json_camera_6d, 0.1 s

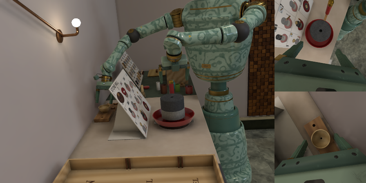R -202 61 1596, -10 99 -11, -89 -4 44, 90. L 175 -61 1253, 9 74 66, 99 -11 -1, 110. Base. Camera 603, -10 -95 -30
{"right": {"position": [-0.202, 0.061, 1.596], "rotation": [-0.435, -0.142, -0.889, -0.895, -0.040, 0.445], "gripper": 0.090}, "left": {"position": [0.175, -0.061, 1.253], "rotation": [-0.065, -0.660, 0.748, 0.994, -0.110, -0.010], "gripper": 0.110}, "base": [0.000, 0.000, 0.000]}

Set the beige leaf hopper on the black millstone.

{"right": {"position": [-0.201, 0.082, 1.598], "rotation": [-0.435, -0.142, -0.889, -0.895, -0.044, 0.444], "gripper": 0.090}, "left": {"position": [0.175, -0.061, 1.253], "rotation": [-0.065, -0.661, 0.748, 0.994, -0.110, -0.010], "gripper": 0.110}, "base": [0.000, 0.000, 0.000]}
